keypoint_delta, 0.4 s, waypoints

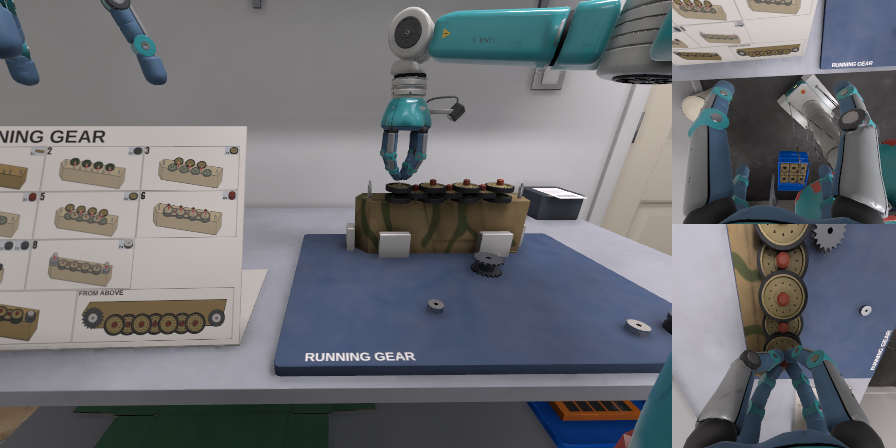R 121 96 517, -1 100 -1, -70 -2 -72, 6, tips 0 -8 123, 9 0 123, 0 11 124, -11 0 123. L -193 -35 190, 0 100 0, 73 0 68, 126, tips 0 73 123, 73 0 123, 0 -73 123, -73 0 123. Base. Head -43 21. Camera 1077, 0 36 93, 100 0 0

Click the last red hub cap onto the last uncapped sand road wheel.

R500501501495501495504501504t499512493i484501490m498478486r518501489 L500500500500500500500500500 B500500500
